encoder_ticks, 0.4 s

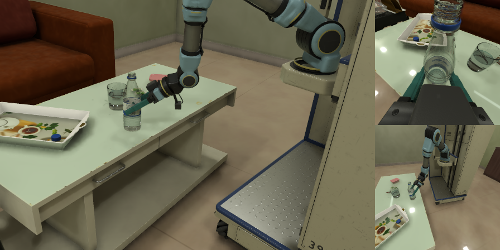R joints 38 57 -15 123 -4 -53 16, 538 -600 83, 51 -64 -58, -78 -62 -1, 54. Torso joints 392. Camera 1264 295 630, -67 -57 -47, -67 74 6
2480,2694,1879,3445,2005,1441,2229,54,392

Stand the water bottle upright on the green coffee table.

2480,2693,1879,3444,2004,1444,2230,73,392
